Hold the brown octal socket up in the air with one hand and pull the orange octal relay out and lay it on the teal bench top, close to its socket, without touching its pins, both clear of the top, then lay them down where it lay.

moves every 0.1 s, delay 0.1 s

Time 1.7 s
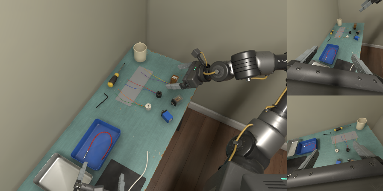C557 R531682392431562537549502587110e641632369 L469675294500549587590537479110e428651189

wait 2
R500502502499500500500
R499504504498499500500e501504502
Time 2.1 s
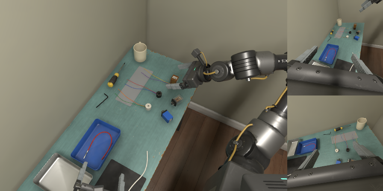C557 R532683392431562537549502587110e641632369 L469675294500549587590537479110e428651189

R499508508497499501500e502506502
R499511511497499502500e503508502
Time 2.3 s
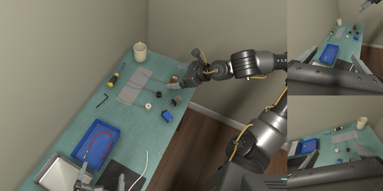C557 R531684393430562535548504588110e641633370 L469675294500549587590537479110e428651189

R499515515496499502500e505511503
R500518518496498502500e504514504
